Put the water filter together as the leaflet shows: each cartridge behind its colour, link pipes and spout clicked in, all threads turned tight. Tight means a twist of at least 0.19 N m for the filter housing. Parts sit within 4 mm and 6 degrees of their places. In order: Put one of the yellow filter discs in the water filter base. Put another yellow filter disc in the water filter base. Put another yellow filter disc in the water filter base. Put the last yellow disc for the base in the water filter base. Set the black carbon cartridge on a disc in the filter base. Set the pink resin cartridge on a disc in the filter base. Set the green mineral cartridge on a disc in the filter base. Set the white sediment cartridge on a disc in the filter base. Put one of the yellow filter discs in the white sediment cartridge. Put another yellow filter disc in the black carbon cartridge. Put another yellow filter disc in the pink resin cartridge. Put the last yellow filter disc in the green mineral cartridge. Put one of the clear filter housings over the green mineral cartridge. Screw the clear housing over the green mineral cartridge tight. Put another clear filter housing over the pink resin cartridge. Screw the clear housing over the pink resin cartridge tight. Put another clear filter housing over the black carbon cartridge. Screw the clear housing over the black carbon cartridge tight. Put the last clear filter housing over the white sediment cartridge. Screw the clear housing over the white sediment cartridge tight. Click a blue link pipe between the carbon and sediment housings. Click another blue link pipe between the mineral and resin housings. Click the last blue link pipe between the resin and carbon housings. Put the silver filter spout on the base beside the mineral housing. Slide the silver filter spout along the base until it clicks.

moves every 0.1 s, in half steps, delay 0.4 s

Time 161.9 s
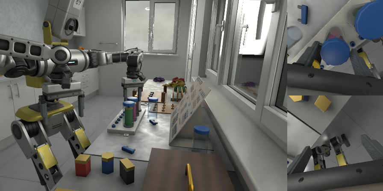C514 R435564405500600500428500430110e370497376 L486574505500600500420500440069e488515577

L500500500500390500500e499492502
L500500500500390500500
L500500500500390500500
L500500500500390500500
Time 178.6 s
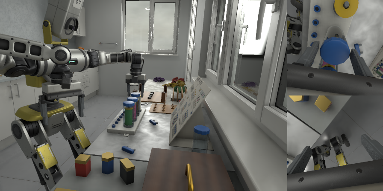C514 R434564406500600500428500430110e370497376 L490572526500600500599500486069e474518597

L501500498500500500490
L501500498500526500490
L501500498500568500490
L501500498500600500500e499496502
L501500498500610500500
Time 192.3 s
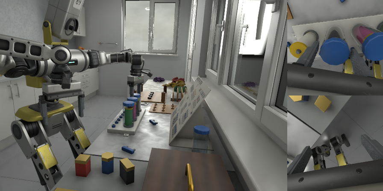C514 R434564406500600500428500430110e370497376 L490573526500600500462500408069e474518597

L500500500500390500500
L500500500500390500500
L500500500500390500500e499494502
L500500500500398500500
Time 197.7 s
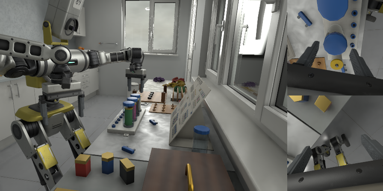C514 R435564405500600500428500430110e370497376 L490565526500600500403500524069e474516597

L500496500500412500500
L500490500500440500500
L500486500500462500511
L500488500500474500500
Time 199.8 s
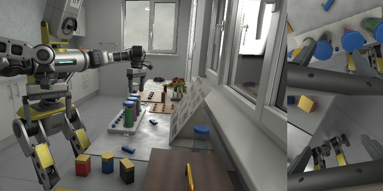C514 R421564399500600500419500441110e350497380 L492562512500600500433501426080e488515581

B500500423
B500500420
B500500417
B500500416
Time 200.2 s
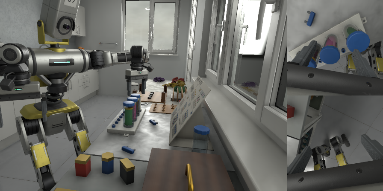C514 R403564395500600500411500455110e332497386 L492562493500600500421501438080e499515564

B500500416
B500500417
B500500418
B500500420
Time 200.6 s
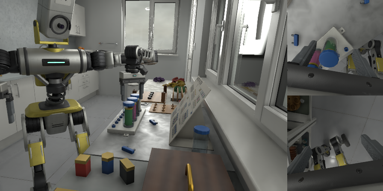C514 R374564393500600500402500481110e300497407 L486562464501600500408501462080e512515527

B500500423
B500500427
B500500432
L500500500499500502500 B500500438
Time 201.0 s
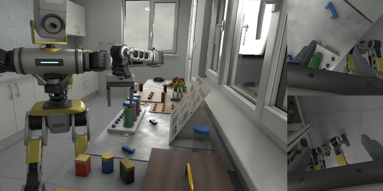C514 R350564398500600500400500502110e284497424 L476562443501600500402501482080e515515503

R502500501 B500500444
B500500450
B500500457
L502500501 B500500464
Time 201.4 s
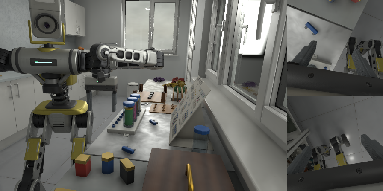C514 R326564409500600500404500527110e267497453 L459562423501600500400501507080e511515468

R501500498 B500500472
B500500481
B500500490
L502500501
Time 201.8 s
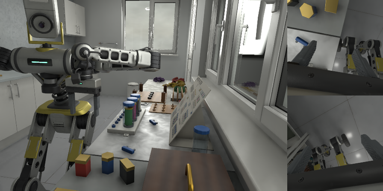C514 R315564418500600500408500539110e263497466 L448562414500600500402500520080e507515455

hold
hold
hold
hold
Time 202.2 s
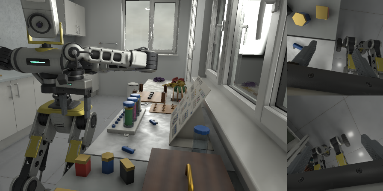C514 R310564422500600500410500545110e261497473 L443562410500600500403500526080e504515448

B506500500
B518500499
B532500497
B544500496
B553500496
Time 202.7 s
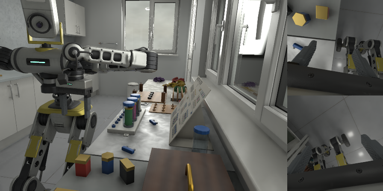C514 R310564422500600500410500544110e261497473 L443562410500600500403500526080e504515448

B559500496
B563500496
B563499495
B559499495
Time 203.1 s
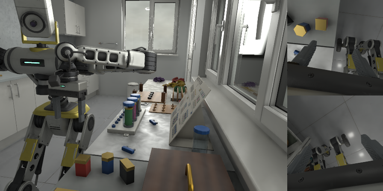C514 R307564408500600500411500545110e258497457 L440562395500600499404500526080e500515429

B553500496
B544500497
B533500498
B519500498
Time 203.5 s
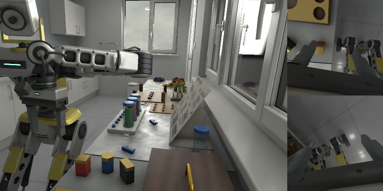C514 R302564385500600500411500546110e254497438 L435562371500600500404500528080e496515408

B507500500
B500500507
B499500518
B499500530
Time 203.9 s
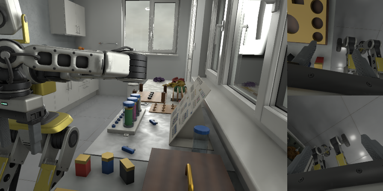C514 R298564366500600500412500547110e250497418 L430562350500600500404500529080e492515386

R501500498 B500500541
L502500501 B501500551
R503500499 B501500559
L502500501 B501500566
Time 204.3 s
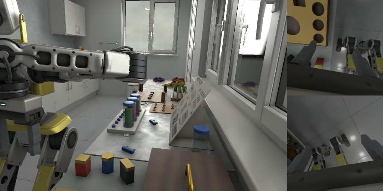C514 R300564363500600500410500544110e251497412 L433562352500600500403500525080e494515392

B500500572
B500500577
B500500579
B500500580
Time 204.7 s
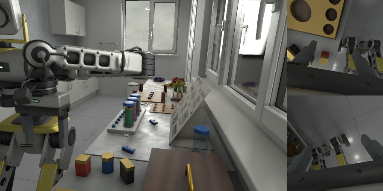C514 R312564354500600500405500532110e256497398 L445562360500600500401500512080e500515407

B500500579
R500500500 B500500577
B500500572
B500500566
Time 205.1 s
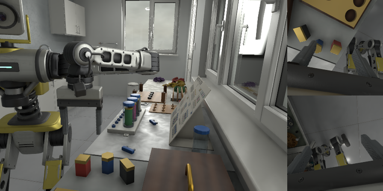C514 R336564341500600500400500507110e273497366 L463562381500600500401500487080e505515444

B500500559
B500500551
B500500541
R498500499 B500500530
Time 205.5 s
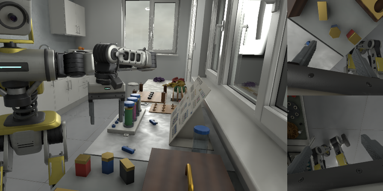C514 R357564336500600500401500487110e288497350 L474562400500600499405500467080e503515466

B500500519
L499500497
R497500501
hold
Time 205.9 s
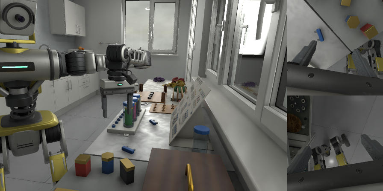C514 R375564334500600500404500471110e305497337 L479562418500600499412500452080e497515488

R500500500
hold
hold
hold
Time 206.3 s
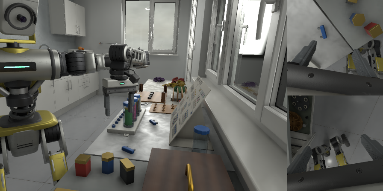C514 R377564334500600500405500468110e306497336 L480562419500600500413500450080e496515489

L529500501
L562500503500502500500
L589502503500504500500
L600504502500506500500
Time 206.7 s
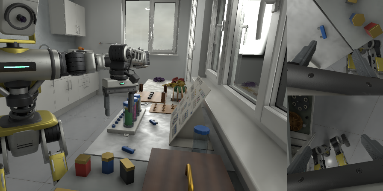C514 R377564334500600500405500468110e306497336 L480562420500600500413500450080e496515489

L608504504500506500500
L611504503501506498500
L611506503501506498500
L609506502501508498500
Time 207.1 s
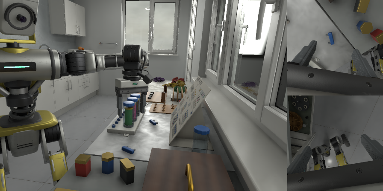C514 R377564334500600500405500468110e306497336 L496562420500600500412499452080e495517492

L609506502499508497500
L609504502499508497500e510490463
L610504501498506499500e511486452
L610504501501506498500
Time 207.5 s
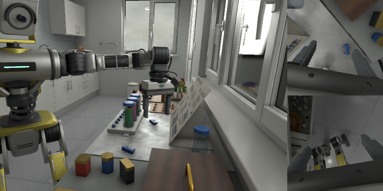C514 R377564334500600500405500468110e306497336 L517563421499600500410499456080e496517490

L603506501501506498500
L589508501
L565520500499502497500
L539530498
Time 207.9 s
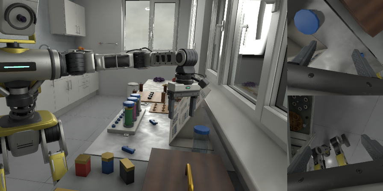C514 R377564334500600500405500468110e306497336 L540564422499600500408499461080e498515482

L519522498
hold
L501500498
hold
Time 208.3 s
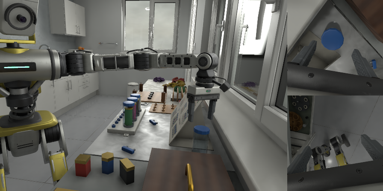C514 R377564334500600500405500468110e306497336 L558568423499600500407499463080e500516466

L501504498
L500522500
L498540499
L500544500
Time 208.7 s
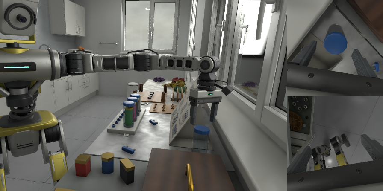C514 R377564334500600500405500468110e306497336 L558569423500600500407500463080e500516466

L500538500
L501524498500502500500
L500512500
L500504500
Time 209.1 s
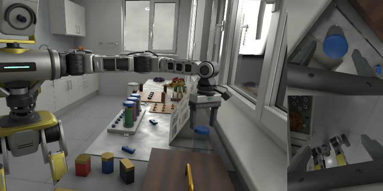C514 R377564334500600500405500468110e306497336 L558575423500600500407500463080e500518466

hold
L500500500500500500460
L500500500500500500460
L500500500500500500460
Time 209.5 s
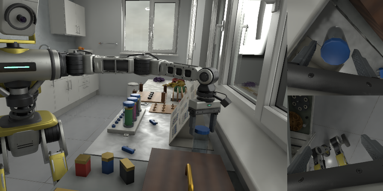C514 R377564334500600500405500468110e306497336 L558579423500600500407500464080e500520466

L500500500500500500490
L500500500500500500490
L500500500500500500490
hold
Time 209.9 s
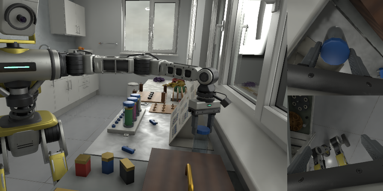C514 R377564334500600500405500468110e306497336 L558579423500600500407500464058e500520466

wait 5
L500472500
L497440501
L489414503500508500500e498462512
L483404507500518500500
L478402507500528500500
L478402509500534500500
L479402510500536500500
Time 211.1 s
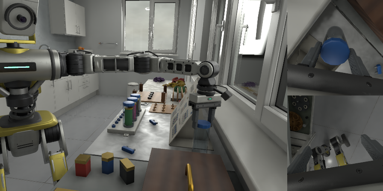C514 R377564334500600500405500468110e306497336 L558569423500600500406500466058e500516467

L480402508500536500500
L481404506502536501500
L481404506502536501500e489456487
L481410506500532500500
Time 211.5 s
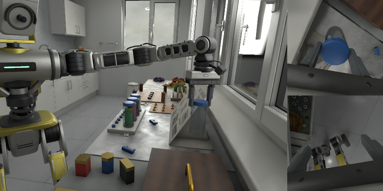C514 R377564334500600500405500468110e306497336 L554550425501600500401500485058e500511470

L480420508500528500500
L481444506500524500500e489464499
L484464505500518500500e489468508
L491482504e494482508
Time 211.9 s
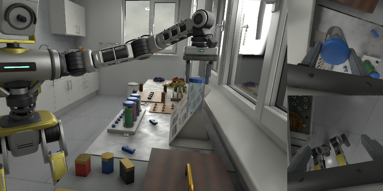C514 R377564334500600500405500468110e306497336 L549529426500600500401500512058e498503469

Le496494503
hold
hold
hold
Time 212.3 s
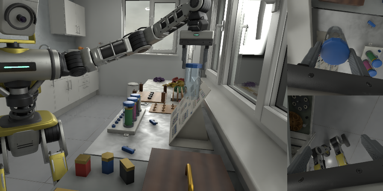C514 R377564334500600500405500468110e306497336 L546518427500600500404500527058e496495469

hold
B500500502
B500500510
B500500522
L499500502 B500500533
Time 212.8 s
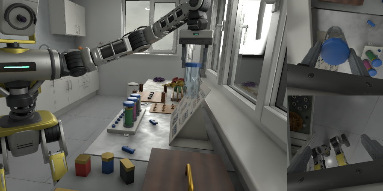C514 R377564334500600500405500468110e306497336 L546518427500600500404500527058e495494469

R502500501 L500500504 B500500544
B500500553
B500500562
B500500568
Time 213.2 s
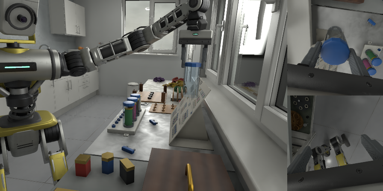C514 R382564335500600500407500464110e312497332 L546518435500600500403500523058e494494476

R502500501 L499500502 B500500574
B500500577
B500500579
L500498500 B500500579
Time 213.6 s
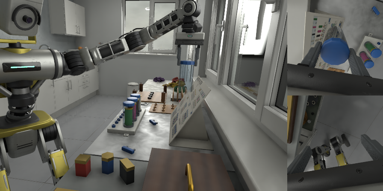C514 R400564338500600500414500449110e333497323 L545518464500600500400500507058e486495497

B500500578
B500500575
B500500571
L500500500502500501500 B500500564
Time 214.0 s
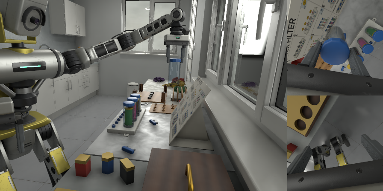C514 R424564347500600500428500431110e362497317 L535519503500600499401500484058e470495522

B500500556
L499500497 B500500547
R499500497 B500500537
L501498498 B500500526
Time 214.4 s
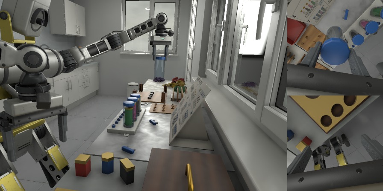C514 R443564360500600500445500417110e389497318 L518518537500600500407500462058e451495540

B500500514
R498500499 L502498496500502500500
L502500496
hold
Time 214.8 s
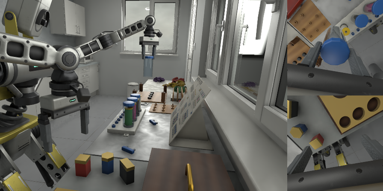C514 R454564370500600500456500410110e403497320 L505519555500600500413500451058e439495549

hold
hold
L488516489500490500500
L474534480500478500500
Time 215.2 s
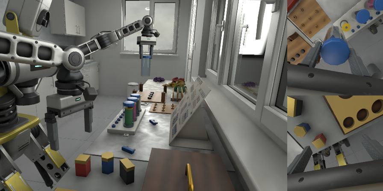C514 R454564371500600500457500410110e404497320 L503519556500600500413500450058e439494549

L469552477500470500500
L468564475497466501500
L468566475497464501500
L469562477499468502500
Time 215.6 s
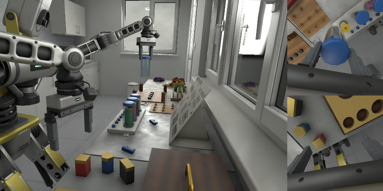C514 R454564371500600500457500410110e404497320 L501522554500600501417500444058e435497553

L478554482500478500500
L486548488500488500500
L491528495
L496510498
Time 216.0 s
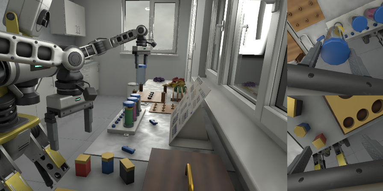C514 R454564371500600500457500410110e404497320 L494536549500600500434500425058e428506560

hold
hold
hold
hold
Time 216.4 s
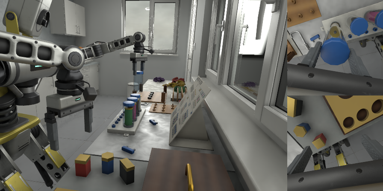C514 R454564371500600500457500410110e404497320 L492542547500600500438500422058e425509562

L502510501
L502522501
L499528502
L500530500
L500540500
L500554500
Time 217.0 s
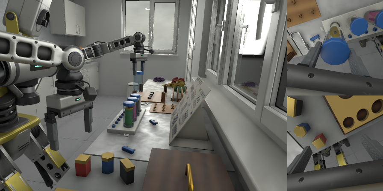C514 R454564371500600500457500410110e404497320 L493544547500600500438500422058e425510562

L500560500e490512506
L500562500e491506504
L500562500
L500558500
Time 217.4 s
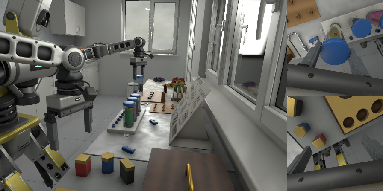C514 R454564371500600500457500410110e404497320 L493552548500600500438500422058e424512563

L500544500
L500528500
L498518499
L500512500
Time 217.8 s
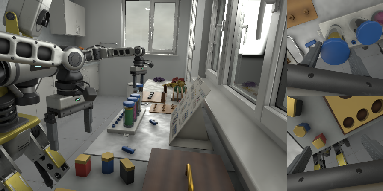C514 R454564371500600500457500410110e404497320 L493564548500600500438500422058e423514564

L500506500
hold
hold
L500502500500546500500
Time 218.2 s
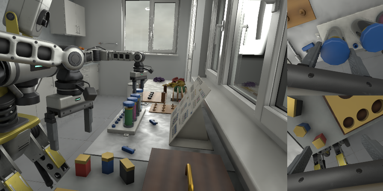C514 R454564371500600500457500410110e404497320 L493571547500600500438500422058e423516564

L500502500500592500500
L499502502500610500500
L499502502500612500500
L499502502500612500500
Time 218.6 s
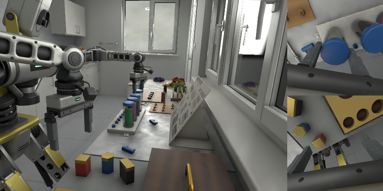C514 R454564371500600500457500410110e404497320 L493572547500600500429500430058e423516564

L499502502500612500500e498494499
L499502502500612500500
L500502500500614500500
L501502503500614500500
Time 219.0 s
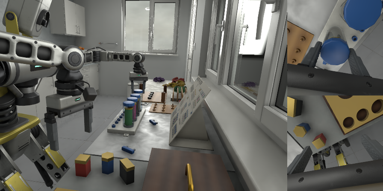C514 R454564371500600500457500410110e404497320 L492572547500600500400500505058e422517564

L501502503500612500500
L501502503500612500500
L502502501500604500500
L502502501500566500500
